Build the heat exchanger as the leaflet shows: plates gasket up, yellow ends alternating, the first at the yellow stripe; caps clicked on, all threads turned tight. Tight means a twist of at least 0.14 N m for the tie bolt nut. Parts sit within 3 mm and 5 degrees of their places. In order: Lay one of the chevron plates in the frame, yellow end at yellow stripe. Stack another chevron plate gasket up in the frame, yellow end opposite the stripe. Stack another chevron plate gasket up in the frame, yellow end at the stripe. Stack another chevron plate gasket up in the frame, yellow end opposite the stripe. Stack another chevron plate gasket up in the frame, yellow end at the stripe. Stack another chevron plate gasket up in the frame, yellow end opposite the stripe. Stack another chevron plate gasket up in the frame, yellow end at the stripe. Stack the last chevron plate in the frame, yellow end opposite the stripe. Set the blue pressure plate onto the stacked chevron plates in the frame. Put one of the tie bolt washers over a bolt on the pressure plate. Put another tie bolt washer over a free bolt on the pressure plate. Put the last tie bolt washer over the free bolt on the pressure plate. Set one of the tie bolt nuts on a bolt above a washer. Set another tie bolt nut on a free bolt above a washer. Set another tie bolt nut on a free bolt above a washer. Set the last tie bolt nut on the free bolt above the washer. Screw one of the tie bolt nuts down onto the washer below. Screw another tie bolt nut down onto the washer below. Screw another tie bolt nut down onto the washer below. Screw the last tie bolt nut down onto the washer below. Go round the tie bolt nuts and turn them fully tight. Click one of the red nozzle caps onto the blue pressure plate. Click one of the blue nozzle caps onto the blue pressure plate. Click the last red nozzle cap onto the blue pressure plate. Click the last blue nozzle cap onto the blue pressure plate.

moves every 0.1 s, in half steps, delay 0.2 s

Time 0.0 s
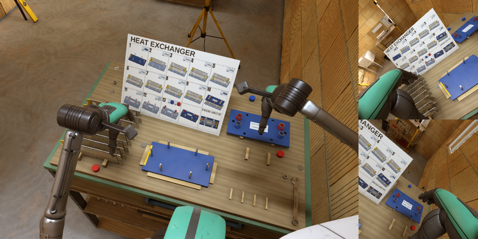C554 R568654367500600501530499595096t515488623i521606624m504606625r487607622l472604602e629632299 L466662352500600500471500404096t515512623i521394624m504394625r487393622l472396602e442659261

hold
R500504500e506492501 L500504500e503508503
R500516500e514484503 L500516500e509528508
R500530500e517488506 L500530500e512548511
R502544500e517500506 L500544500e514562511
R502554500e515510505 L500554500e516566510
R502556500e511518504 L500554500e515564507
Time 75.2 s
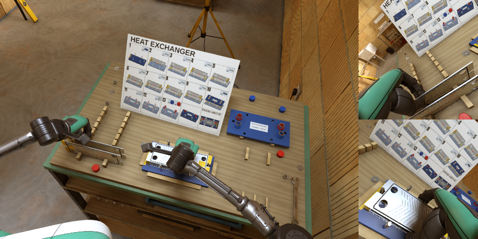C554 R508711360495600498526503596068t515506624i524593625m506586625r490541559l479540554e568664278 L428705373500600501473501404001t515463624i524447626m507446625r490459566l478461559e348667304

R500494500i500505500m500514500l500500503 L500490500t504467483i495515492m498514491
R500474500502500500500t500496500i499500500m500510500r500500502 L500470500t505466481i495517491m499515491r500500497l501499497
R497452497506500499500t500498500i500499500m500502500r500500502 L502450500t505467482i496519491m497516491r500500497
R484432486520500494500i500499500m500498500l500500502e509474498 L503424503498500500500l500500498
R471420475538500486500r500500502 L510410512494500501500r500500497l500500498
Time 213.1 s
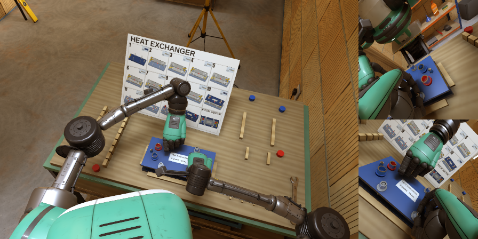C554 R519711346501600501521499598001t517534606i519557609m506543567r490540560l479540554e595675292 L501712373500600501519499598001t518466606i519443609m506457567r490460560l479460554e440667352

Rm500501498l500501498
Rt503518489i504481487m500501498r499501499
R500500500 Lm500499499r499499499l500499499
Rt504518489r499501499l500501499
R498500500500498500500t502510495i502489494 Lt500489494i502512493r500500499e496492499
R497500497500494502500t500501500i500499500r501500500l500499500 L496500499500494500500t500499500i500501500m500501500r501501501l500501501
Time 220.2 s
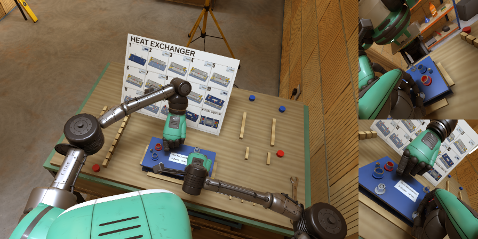C554 R519711346500600501522499597002t517534606i519558609m507545563r490543556l478542551e594673294 L501712373500600500520500598002t519466606i518442609m507455563r490458556l478458551e440664352

L494502499502492500500t500498499i500502499
L494500501500486502500t500501500i500499500
L496502501500476502500t501502500i500498500
L498502502500448500500t501503500i500498500
L500500502500422498500t501503500i500498500e427504505
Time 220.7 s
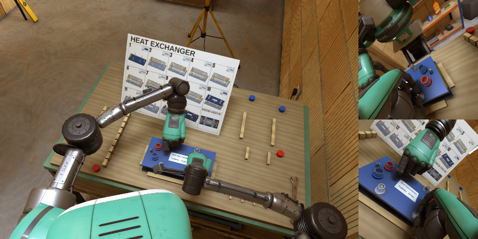C554 R519711346500600501522499597002t517534606i519558609m507545563r490543556l478542551e594673294 L500712373499600500513500599003t518466606i518441609m507455563r490458556l478458551e439664352

L500498502500408498500t499505501i499494500m500501503r500501502l500501502
L500498502500404500500t499497501i501504499m499501512r500502510l501503509
L499498504498402500500i500502499e404498488
L499498504498408498500i500501499
L499498504500442498500t500496500
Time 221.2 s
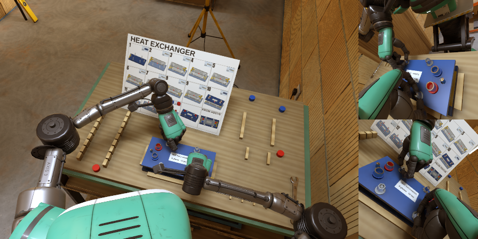C554 R519711346500600501522499597002t517534606i518558609m507545563r490543556l478542551e594674294 L500712373498600500437499577005t518468607i518439609m506457572r490460564l479461558e417665352

L500498502500480498500
L502498500500500498500
L502498498500504500500t500498500
L500498498500506500500
L500498498500508500500t500500498i501504498
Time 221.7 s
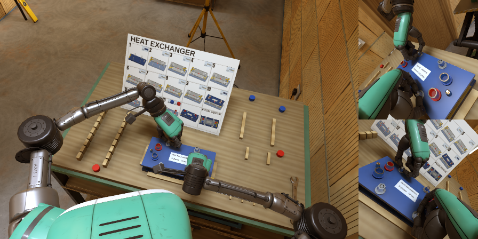C554 R519711346500600501522499598002t517534606i518558609m507545563r490543556l478542551e594674294 L500712374499600500420499560002t518464607i518438608m506456574r490460566l479461560e410665350

L500500498500518500500t501492493i502511494m500500497r500500498l500500498
L500500498500530500500t502485489i504517490r500500497l501500497
L500498498500538500500t502483489i503518489m500500497
L500498498500536500500t502482489i504518489m500500497r500500497l501499497e536496506
L500498498500522500500m500500497r500500497
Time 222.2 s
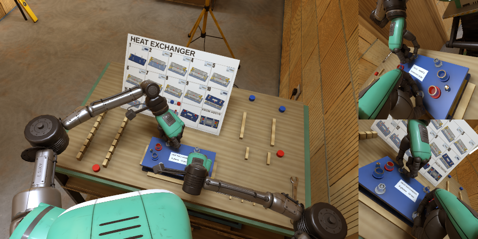C554 R519711346500600501522499598002t517534606i518558609m507545563r490543556l478542551e594674294 L501712374499600500434499575001t519463605i518439607m506456572r490460563l479461557e416666351

L498498498500510500500i504519488m500500497l500500498
Lm500500497r500499497l500500498
hold
L498500498500502500500m500500497r500499497l500499498
L501500496502518500500
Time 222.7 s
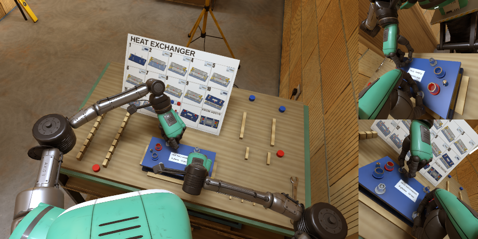C554 R519711346500600500522499598002t517534606i518558609m507545563r490543556l478542551e594673294 L501712374499600500442500582000t519463606i518440608m506456567r490459559l479460554e419665352

L501500494502538500500m501500497r500499498l500499498
L502500492500548498500
L500500492500546500500
L499502494500530500500m500499499r500499499l500499499
hold
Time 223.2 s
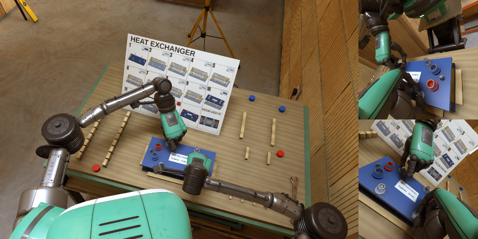C554 R519711346500600500522500598002t517534606i518557609m507545563r490543556l478542551e594673294 L501712373500600501468499595001t520464606i518440608m507456563r490458557l478459552e427666353

L497502495500504500500
hold
Rt503515492i503485490 Lt500485491i503514491
Rt501505497i501494497 L497500493t500495498i501505498
Rt500499500i500501500 Lt500501500i500499500
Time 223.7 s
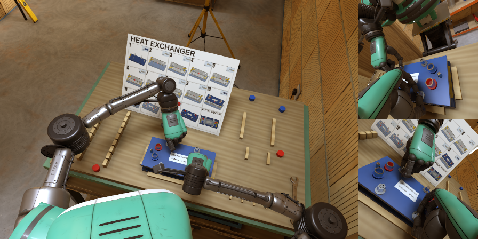C554 R519711346500600500522499598002t517534606i518557609m507545563r490543556l478542551e594673294 L501712373500600501473500596002t520464606i518440608m507455563r490457556l478458551e429666353

Rt500498500 L499498496t500501500
Rt500498500i500502500 Lt501502500i500497500
R500492500500498500500t500497501i500503500 L500492498t501502500i500497500
R502484500500494500500t500494501i499507499m500499502r500499501l500499501 L499484496500494500500t500503500i499496500e492486500
R507472506500478500500t500497500m500499506r500499502 L496472491500478500500t500503500
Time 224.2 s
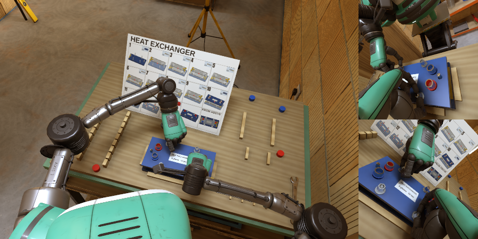C554 R519711346500600500522500598005t518532606i518559609m507545563r490543556l478542551e594673294 L501712373500600500474500597005t520467607i518438608m507455563r490457556l478458551e428666352

R512466513500458500500i499503499r500498506l500499504 L494464482500458500500t499502500m500501505r500502503l500501501
R518466520500432500500m500500506r500499504l501499504 L488466471500430500500t499501500m500501506r500502506l501502505
R523472525500410502500m500500506r500497504l501499506 L484474462500410500500t498501500m499500507r500502506l501501504e381484475
R525478528500400502500r500499505 L482486459500402500500m499500506r500500503l500500504e379482464
R524484530502400502500m500500503l500499504 L483494457498400500500m500500505r500500502l500501504e389480456
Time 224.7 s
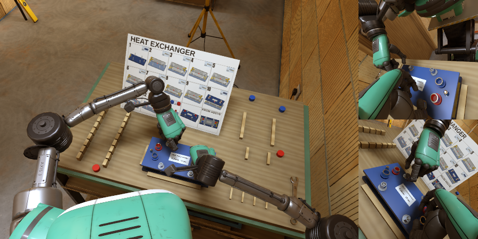C554 R523703350501600500475501597011t518528607i517565608m507544571r490541561l478540556e601671284 L498704367499600501433498574010t519471607i517435608m507456569r490460561l478460555e410662350

R522492533501400504500r500501503l500500502 L484504458498400498500m500500502r500500502e400478450
R515496536499400504500l500500501 L484510458498402498500m500500502r500501503l501501503
R504500540500396502500 L488514463498414498500r500500502
R493506541500394502500 L490516469498428498500r500500502
R485508544502394502500 L494510482498456500500
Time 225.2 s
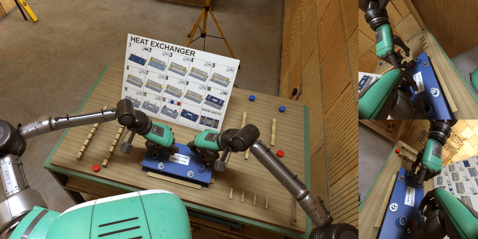C554 R527701357500600500412500548011t518528607i517565608m507544574r490540566l478539559e601673283 L494705357499600501400499503011t518471607i517435608m506457573r490460565l479461559e390657341

R483514543502394500500 L497504493498482500500
R481518541502402500500e403490592
R482518537500412500500e401482579
R488514526500436500500e421484555
R495510515502460500500
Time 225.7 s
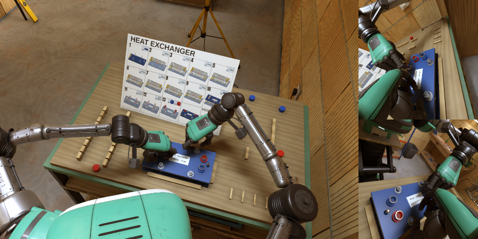C554 R523704368499600499409499459011t518528607i517565608m507544574r490540566l478539559e581675308 L493707354500600500403500476011t518471607i517435608m506457574r490460566l479461559e385656337

R500502508502482498500
hold
R500500500
hold
hold
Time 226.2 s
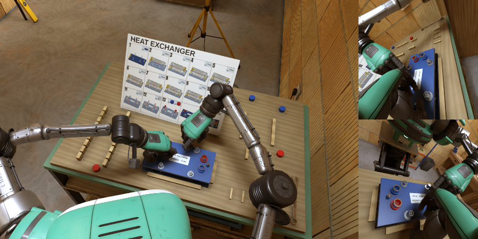C554 R522706371499600499423499437011t518528607i517565608m507544574r490540566l478539559e569673316 L493707354500600500403499476011t518471607i517435608m506457574r490460566l479461559e385656337

hold
L498498498
R500500498
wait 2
R502508500502500500500 L499512496502500500500
R502518502 L497522493
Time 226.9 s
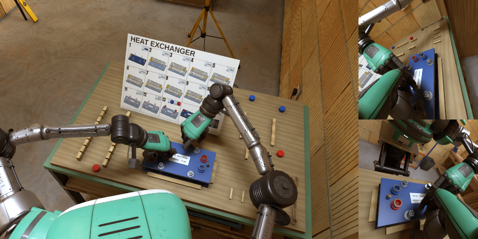C554 R522706371500600499423499437011t518528607i517565608m507544574r490540566l478539559e569673316 L493707354500600500403499476011t518471607i517435608m506457574r490460566l479461559e385656337

R502522502 L497524495
R498518500 L496518499
R490512492 L490512498
R483504482 L485504493
R500498469 L496500472e491490492
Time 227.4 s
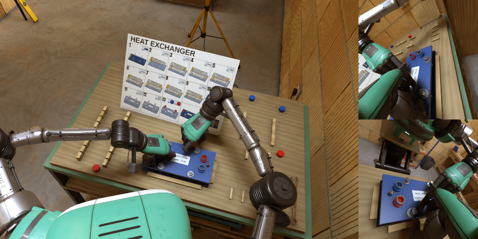C554 R522710372499600500423500437011t518528607i517565608m507544574r490540566l478539559e570675315 L492712353500600500403500476011t518471607i517435608m506457574r490460566l479461559e384658336

R526498465 L511498457e507490504
R541500482500500500500t502501499e532500482 L531498468e526488520
R537502508t504502498 L541500492i501504498
R509492535 L522494529
R477502540t500501500 L492502545500500500500i500501500
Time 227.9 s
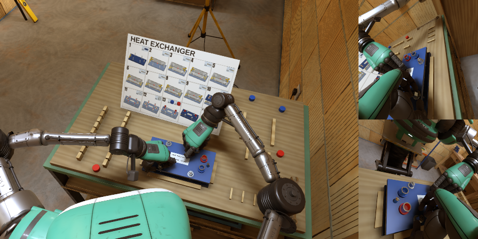C554 R525711366500600500423500437012t517528607i517565608m507544574r490540566l478539559e576677312 L493713348499600500403499476011t518471607i517434608m506457574r490460566l479461559e385656337

R457500521 L468500534
R461502492 L459502512t495497499
R491502465 L477502473t497498499
R525498458 L506498452t499499500
R541498480 L534496466
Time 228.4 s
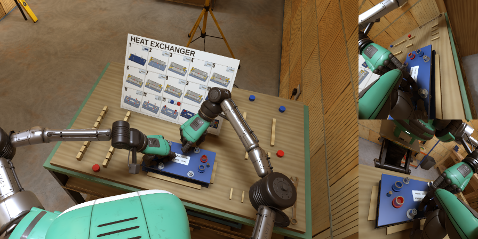C554 R520711370500600500423500437010t517529606i517565608m507544574r490540566l478539559e572676314 L490712353500600500403500476010t518471607i517435608m506457574r490460566l479461559e383657335

R540500506t505502499 L543498491t501500500i501504498
R509498535 L521498527
R477500542 L492502547e500498500
R457500521t499500500 L466500534
R459502491i500497499e500498500 L457500511t494500500
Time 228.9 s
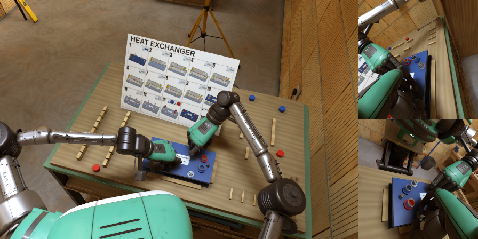C554 R526710370499600500423500437011t518529607i518568608m507544574r490540566l478539559e571676314 L497712350499600501403499477011t521472607i518435608m506457574r490460566l479461559e388656339

R489502467 L476502479t494499499
R525498458 L506500454t499500500
R543498479t503501499 L532500464
R540498504 L541498490
R509498533 L521498527
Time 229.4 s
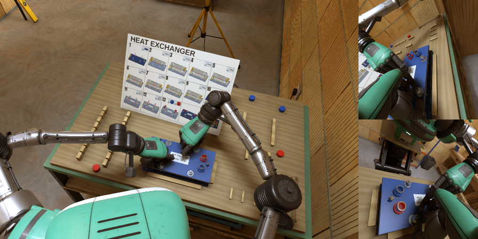C554 R523711367500600501423500437012t513527607i517565608m507544574r490540566l478539559e576676312 L492712349499600501403500476011t517471606i517433608m506457574r490460566l479461560e385656337

R477500542 L492500545
R457500517 L467500532
R461500492 L457500511
R491502467 L476502479t494500499e476498480
R525500460 L506500454t499500499
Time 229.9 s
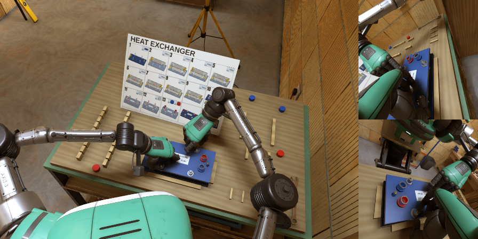C554 R523710371500600501423500437010t518529606i517565608m507544574r490540566l478539559e570675315 L494712352499600501403499476011t522471607i518435607m506457574r490460566l479461560e386657338

R541500478 L532498464
R540500502 L541498488t501500500
R510496531t502501500 L521498525
R477500542t500500501e455482527 L492502545
R457502519 L467500532
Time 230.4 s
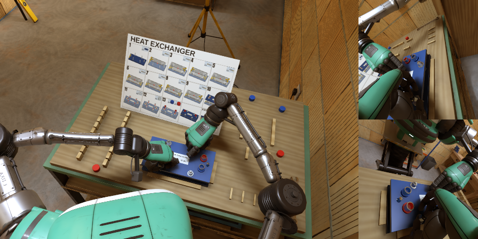C554 R527710368499600501422500437010t518529606i518565608m507544574r490540566l478539559e573676313 L497712348499600501403499476010t518471606i518435608m506457574r490460566l479461560e388656339

R461500490t499500500 L457500511t495499500
R491502463 L479502473t497498500
R525498458 L508498453
R543498481t503501499 L533498460
R540498504t507502498 L541498490e537486526
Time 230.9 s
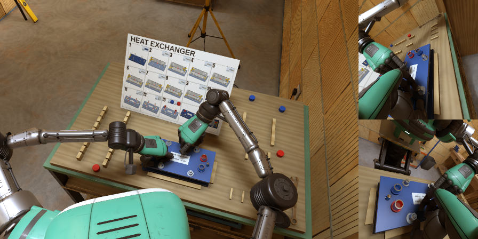C554 R521710369500600501423501437012t512527607i517565608m507544574r490540566l478539559e574677312 L491712351500600501403500476012t517471607i517432609m506457574r490460566l479461560e383657336

R509498533t503501499 L523498527i500501500
R479502542t500501500 L496500548
R468500526 L476500534
R476500505t499500500 L472500518t495499499
L482502506t494498499
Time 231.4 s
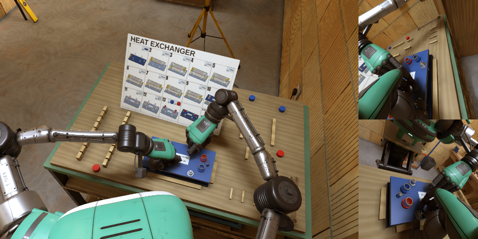C554 R524710372499600501423500437011t518529606i517567608m507544574r490540566l478539559e569675315 L496712351499600500403499477012t524472607i518435608m506457574r490460566l479461560e387656338

R499500496 Lt499500499
hold
Lt501500500
hold
hold
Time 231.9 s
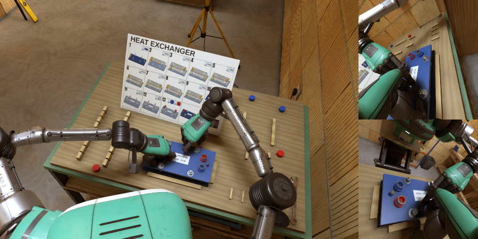C554 R522710372500600501422500437010t517529606i518565608m507544574r490540566l478539559e570676315 L493712353499600501403499476010t517471606i518435608m506457574r490460566l479461560e385657337

hold
R500500500
hold
hold
R489500496e500494500 L490498500
R484498488 L485498495
